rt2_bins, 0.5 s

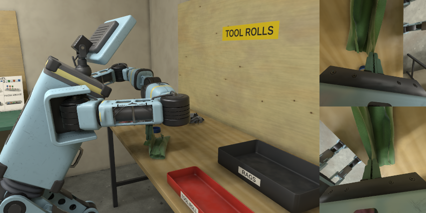R 390 -89 84, -5 4 -100, 89 -45 -7, 2. L 462 68 98, -7 3 -100, -88 47 7, 2. Base. Camera 11 -1136 501, 37 90 -24, 92 -39 -2

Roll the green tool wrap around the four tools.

0 150 116 128 138 146 128 245 154 115 129 136 143 128 254 128 128 128
